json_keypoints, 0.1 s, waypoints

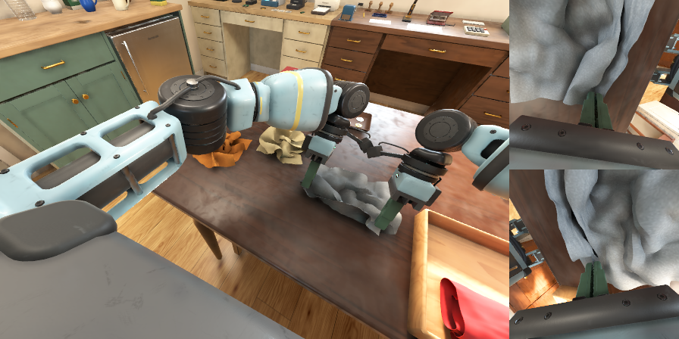R 501 -146 28, -48 7 -87, 86 -18 -49, 2. L 538 32 29, -49 7 -87, -86 12 50, 2. Base. Head 25 50. Camera 220 33 423, 58 27 -77, 42 -91 0
{"right": {"points": [558.9, -154.5, 133.0, 491.7, -144.0, 33.5, 510.6, -148.0, 22.8]}, "left": {"points": [596.9, 23.3, 133.3, 528.5, 33.0, 34.6, 547.5, 30.4, 23.7]}, "base": [0.0, 0.0, 0.000], "head": [0.436, 0.874]}

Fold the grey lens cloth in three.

{"right": {"points": [564.1, -155.2, 128.6, 494.8, -144.2, 30.6, 513.1, -148.8, 19.6]}, "left": {"points": [601.1, 22.0, 128.0, 529.2, 32.2, 31.6, 550.9, 29.2, 18.5]}, "base": [0.0, -0.3, 0.000], "head": [0.427, 0.875]}
